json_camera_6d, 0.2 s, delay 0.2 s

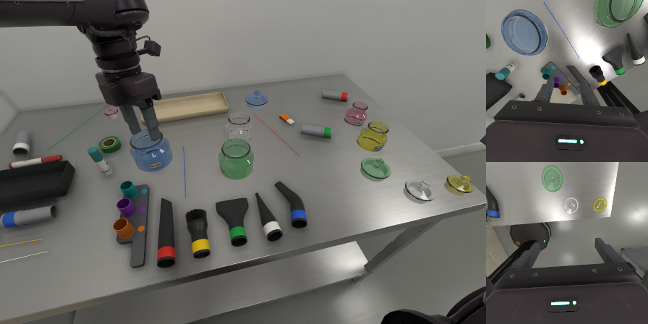R 457 -47 367, 0 68 73, 97 -17 16, 110. L -211 -66 481, 4 78 63, 87 28 -40, 50. Base. Camera 1364, 0 -68 -73
{"right": {"position": [0.457, -0.047, 0.367], "rotation": [-0.236, -0.710, 0.663, 0.972, -0.172, 0.162], "gripper": 0.110}, "left": {"position": [-0.211, -0.066, 0.481], "rotation": [0.484, -0.566, 0.668, 0.874, 0.277, -0.399], "gripper": 0.050}, "base": [0.000, 0.000, 0.000]}

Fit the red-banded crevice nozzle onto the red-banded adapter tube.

{"right": {"position": [0.457, -0.047, 0.367], "rotation": [-0.236, -0.711, 0.663, 0.972, -0.172, 0.161], "gripper": 0.110}, "left": {"position": [-0.198, -0.018, 0.459], "rotation": [0.915, -0.267, 0.302, 0.396, 0.459, -0.795], "gripper": 0.051}, "base": [0.000, 0.000, 0.000]}
